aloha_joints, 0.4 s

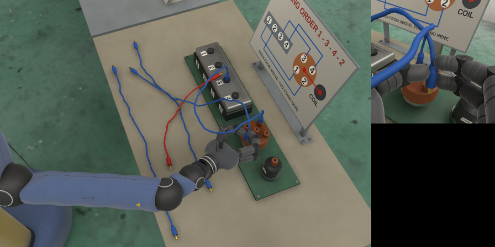R joints -30 15 92 79 -47 6 105, 34 -1096 182, 69 -69 -22, -67 -73 14, 6, tips 0 -16 157, 15 11 160, -15 14 160. Torso joints 929. Base. Camera -581 -921 1251, 52 2 -85, 3 -100 -1
[-0.516, 0.267, 1.603, 1.380, -0.826, 0.096, 1.833, 0.04, 0.000, -0.016, 0.157, 0.015, 0.011, 0.160, -0.015, 0.014, 0.160, 0.929, 0.000, 0.000, 0.000]

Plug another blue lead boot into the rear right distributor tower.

[-0.352, 0.308, 1.624, 1.251, -0.696, 0.191, 1.803, 0.00, 0.000, -0.001, 0.148, 0.015, -0.003, 0.151, -0.015, 0.000, 0.152, 0.929, 0.000, 0.000, 0.000]
